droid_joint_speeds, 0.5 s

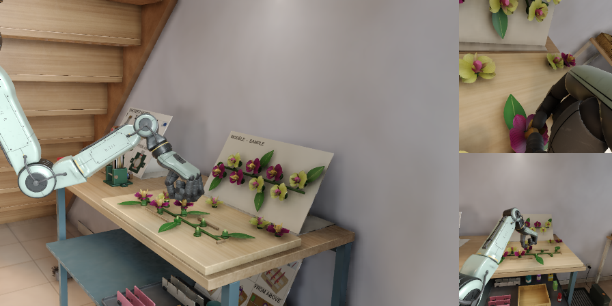R joints -1 15 108 -19 -91 27, 644 -39 67, 0 0 -100, 85 -53 0, 0, tips 22 41 128, 25 67 131, 8 53 80, -13 50 71. Torso joints 631. Camera 424 -1309 481, 26 95 -19, 96 -26 5

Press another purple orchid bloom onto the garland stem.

[0.00, -0.04, -0.05, 0.00, 0.09, 0.03, 1.00, 0.002, 0.004, -0.001, -0.001, -0.002, -0.002, 0.000, 0.000, 0.000, 0.000, 0.000, 0.000, 0.000]
